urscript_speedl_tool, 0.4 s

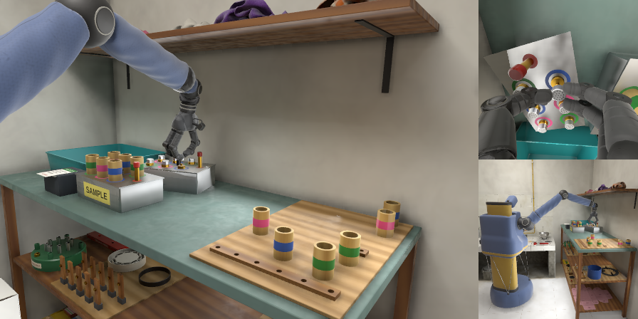R -216 243 1275, -17 98 13, -60 1 -80, 15, tips 0 -21 159, 15 16 160, -15 19 160. Base. Camera 372, 0 19 98, 100 -2 0

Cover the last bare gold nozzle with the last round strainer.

speedl(in_tool([0.000, -0.005, 0.009, 0.10, 0.13, -0.02]), a=5)
rq_move(254)
set_thumb([0.000, 0.000, 0.000])
set_index([0.000, 0.000, 0.000])
set_middle([0.000, 0.000, 0.000])
set_base([0.000, 0.000, 0.000])
